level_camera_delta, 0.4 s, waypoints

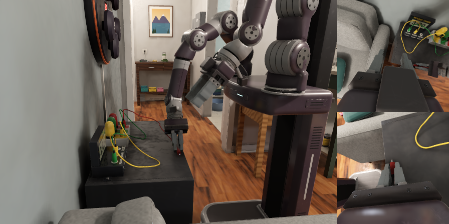R 41 395 854, 8 71 -70, -99 1 -11, 14. L 74 145 640, -63 77 -12, -19 0 98, 50. Base. Camera 414, 0 28 96, 100 0 0

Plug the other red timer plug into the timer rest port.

R497466498506489519493 L500500500500500500500 B500500500
